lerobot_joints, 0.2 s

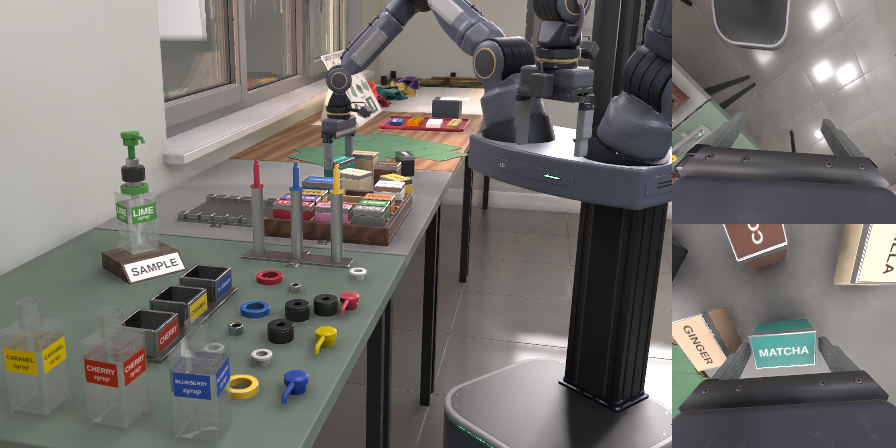R joints 91 41 35 91 -47 43 30, 231 -621 52, 0 0 -100, 90 43 0, 98. L joints -4 16 -2 109 -23 58 15, 409 237 259, 0 0 -100, 0 100 0, 110. Torso joints 530. Base. Camera 1390 1040 495, -54 -79 -29, -82 57 0
{"right_j1.pos": 91.3, "right_j2.pos": 41.2, "right_j3.pos": 35.2, "right_j4.pos": 90.9, "right_j5.pos": -46.9, "right_j6.pos": 43.2, "right_j7.pos": 30.1, "right_grip.pos": 89, "left_j1.pos": -4.2, "left_j2.pos": 16.0, "left_j3.pos": -2.1, "left_j4.pos": 109.1, "left_j5.pos": -23.1, "left_j6.pos": 57.9, "left_j7.pos": 15.0, "left_grip.pos": 100, "t1.pos": 530.4, "forward.pos": 0.0, "left.pos": 0.0, "turn_left.pos": 0.0}

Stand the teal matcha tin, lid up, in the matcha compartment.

{"right_j1.pos": 91.3, "right_j2.pos": 41.2, "right_j3.pos": 35.3, "right_j4.pos": 90.9, "right_j5.pos": -46.8, "right_j6.pos": 43.4, "right_j7.pos": 30.0, "right_grip.pos": 71, "left_j1.pos": -4.2, "left_j2.pos": 16.0, "left_j3.pos": -2.1, "left_j4.pos": 109.1, "left_j5.pos": -23.1, "left_j6.pos": 57.9, "left_j7.pos": 15.0, "left_grip.pos": 100, "t1.pos": 530.4, "forward.pos": 0.1, "left.pos": -0.1, "turn_left.pos": 0.0}
